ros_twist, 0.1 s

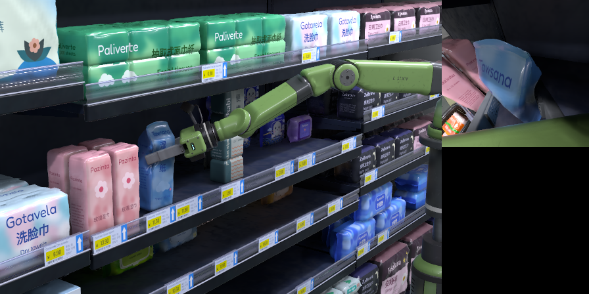R 508 612 130, 73 60 -34, 64 -77 0, 50. Camera -641 1851 572, 58 -78 -24, -80 -60 1

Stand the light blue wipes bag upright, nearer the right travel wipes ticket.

twist: {linear: {x: -0.096, y: -0.059, z: 0.006}, angular: {x: 0.00, y: -0.01, z: 0.14}}
gripper: {position: 0.043}
